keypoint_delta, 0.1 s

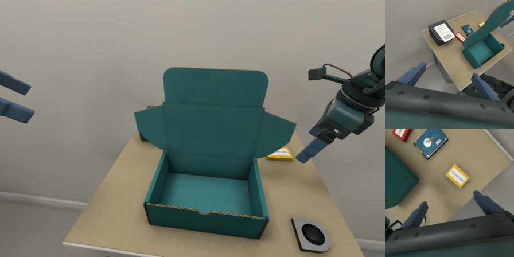R 274 275 324, -21 96 17, 64 1 77, 110. L -280 132 267, 51 77 39, 62 0 -79, 110. Base. Camera 377, 0 58 81, 100 0 0

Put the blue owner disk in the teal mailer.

R476511546508502486481498506 L499500501501500497503500499 B500500500
